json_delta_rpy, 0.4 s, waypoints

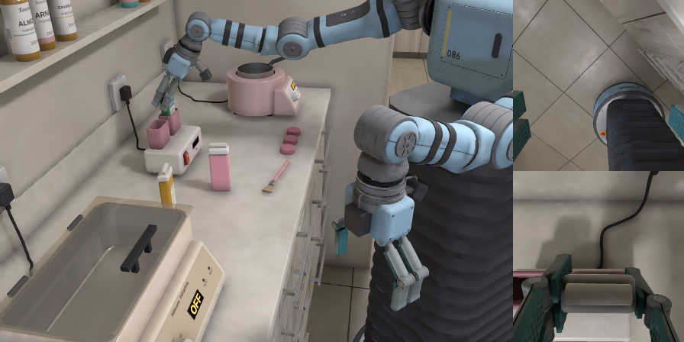R 509 -638 173, 36 -36 -86, -71 -71 0, 49. L 552 212 175, 0 0 -100, 0 -100 0, 120. Camera 985 604 681, -46 -74 -50, -84 54 -3

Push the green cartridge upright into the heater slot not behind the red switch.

{"right": {"position": {"x": -0.7, "y": 0.7, "z": -4.7}, "grip": 0.33}, "left": {"position": {"x": -0.3, "y": 0.3, "z": 0.1}}}
